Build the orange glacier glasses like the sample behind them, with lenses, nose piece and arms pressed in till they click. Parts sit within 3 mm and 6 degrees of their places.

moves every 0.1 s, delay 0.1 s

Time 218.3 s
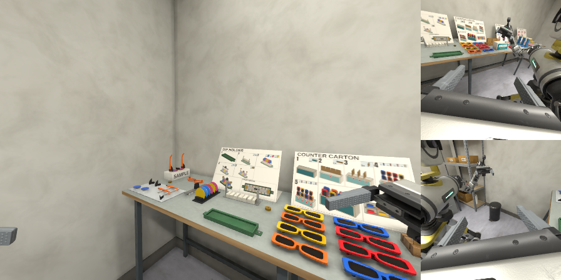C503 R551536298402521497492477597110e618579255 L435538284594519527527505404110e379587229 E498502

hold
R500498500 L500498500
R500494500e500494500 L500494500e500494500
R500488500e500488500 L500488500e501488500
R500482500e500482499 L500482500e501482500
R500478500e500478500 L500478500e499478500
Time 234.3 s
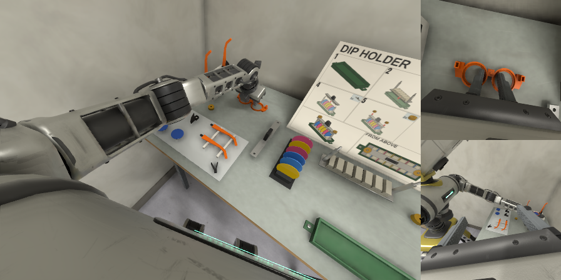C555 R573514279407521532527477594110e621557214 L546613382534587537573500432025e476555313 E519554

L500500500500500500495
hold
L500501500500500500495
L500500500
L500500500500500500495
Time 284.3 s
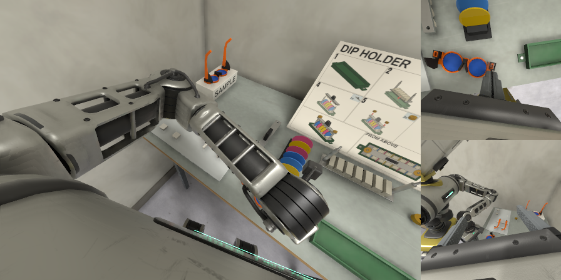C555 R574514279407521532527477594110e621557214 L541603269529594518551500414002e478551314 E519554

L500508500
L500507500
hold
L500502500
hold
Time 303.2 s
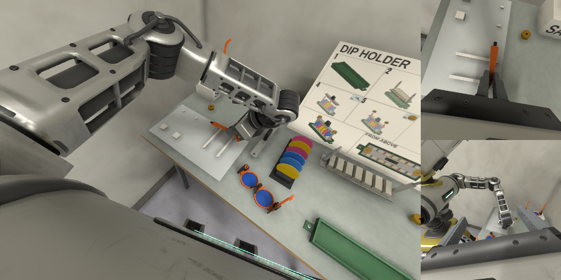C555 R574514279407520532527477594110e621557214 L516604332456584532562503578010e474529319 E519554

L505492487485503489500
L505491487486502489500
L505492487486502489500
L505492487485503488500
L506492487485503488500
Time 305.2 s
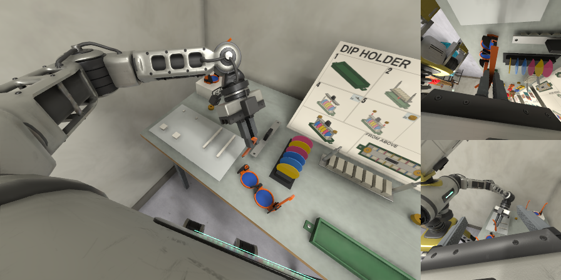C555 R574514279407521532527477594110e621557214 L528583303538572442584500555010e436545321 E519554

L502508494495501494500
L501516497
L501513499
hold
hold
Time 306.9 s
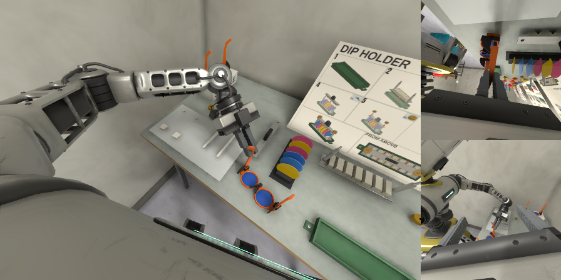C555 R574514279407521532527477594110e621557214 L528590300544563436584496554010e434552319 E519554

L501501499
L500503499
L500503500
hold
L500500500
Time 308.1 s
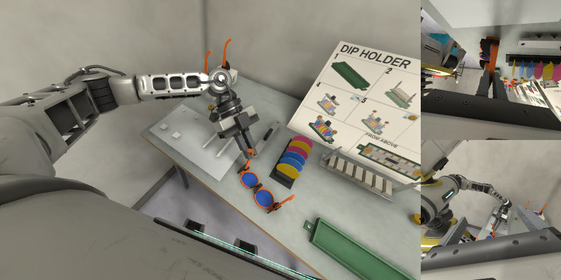C555 R574514279407521532527477594110e621557214 L528593300544563436584496554010e434553318 E519554

L500506500
L500510500
L500511500
L500509500
L500505499
L500502499
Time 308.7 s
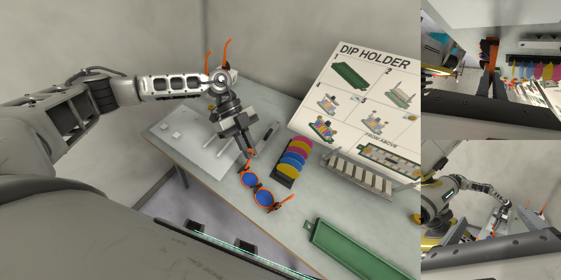C555 R574514279407521532527477593110e621557214 L528593300544562435584496554010e434554319 E519554

L500501499
hold
hold
L500501500500500500516
hold
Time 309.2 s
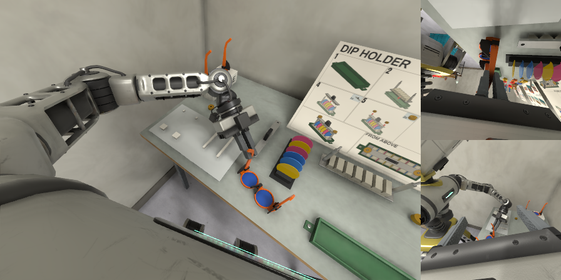C555 R573514279407520532527477594110e621557214 L528593300544563436584496554010e434553318 E519554

hold
hold
L497496503
L493488510
L490480515
L490477515
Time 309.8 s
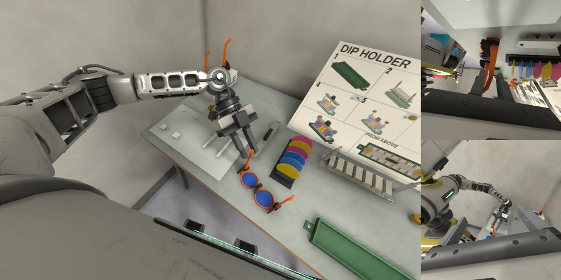C555 R574514279407521532527477594110e621557214 L527591301544563436584496554026e433552319 E519554

L490473514
L491466513
L492462512
L492462511
L493466510
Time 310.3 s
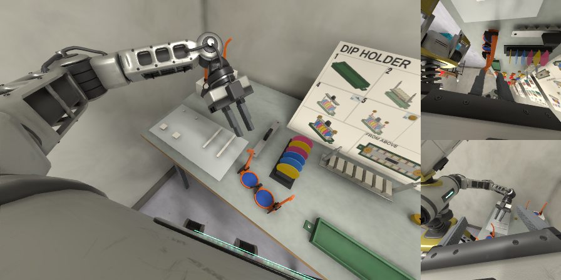C555 R574514279407521532527477594110e621557214 L522575309544563436584496554026e429545320 E519554

L494474508
L496484505
hold
L500499501
hold
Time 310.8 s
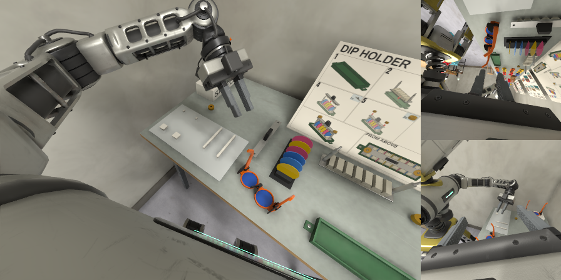C555 R573514279407520532527477594110e621557214 L519563312544563436584496554026e428539321 E519554

hold
hold
hold
hold
hold
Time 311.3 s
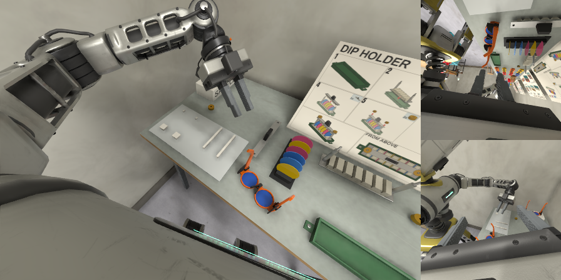C555 R573514279407521532527477594110e621557214 L519563313544563436584496554026e429539321 E519554

hold
hold
hold
hold
hold
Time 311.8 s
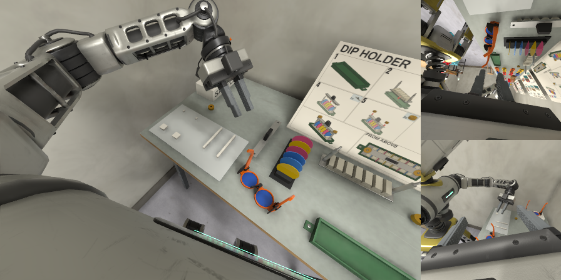C555 R573514279407521532527477594110e621557214 L519563313544563436584496554026e429539321 E519554

done
